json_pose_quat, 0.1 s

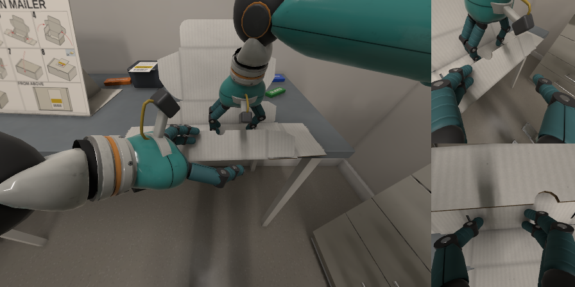R 488 -47 781, 25 5 -97, -3 100 4, 68, tips 0 -43 145, 12 44 147, -12 41 147. L 368 8 818, 60 -60 -53, -71 -70 0, 105, tips 0 61 146, 12 -60 147, -12 -61 147. Base. Head 0 45. Camera 188 0 1018, 71 0 -70, 0 -100 0
{"right": {"position": [0.488, -0.047, 0.781], "rotation": [0.124, -0.013, 0.992, 0.022], "gripper": 0.068, "thumb": [0.000, -0.043, 0.145], "index": [0.012, 0.044, 0.147], "middle": [-0.012, 0.041, 0.147]}, "left": {"position": [0.368, 0.008, 0.818], "rotation": [0.187, 0.807, -0.336, 0.448], "gripper": 0.105, "thumb": [0.000, 0.061, 0.146], "index": [0.012, -0.060, 0.147], "middle": [-0.012, -0.061, 0.147]}, "base": [0.000, 0.000, 0.000], "head": [-0.001, 0.783]}

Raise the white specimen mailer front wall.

{"right": {"position": [0.487, -0.049, 0.769], "rotation": [0.122, -0.017, 0.992, 0.019], "gripper": 0.053, "thumb": [0.000, -0.040, 0.146], "index": [0.012, 0.039, 0.147]}, "left": {"position": [0.343, 0.003, 0.819], "rotation": [0.193, 0.800, -0.338, 0.457], "gripper": 0.126, "thumb": [0.000, 0.085, 0.140], "index": [0.012, -0.086, 0.139], "middle": [-0.012, -0.101, 0.129]}}
